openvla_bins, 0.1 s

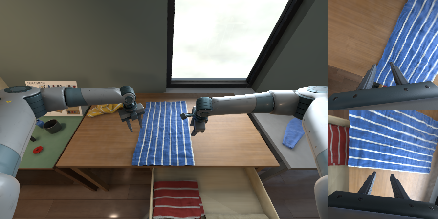R 174 122 751, 1 51 86, 2 -86 51, 52. L -175 114 765, 0 71 71, 87 -35 35, 52. Base. Head 0 45. Camera 1579, 0 -70 -71

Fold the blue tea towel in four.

129 122 132 126 127 127 104 128 122 131 126 120 119 103 128 128 128 128 128
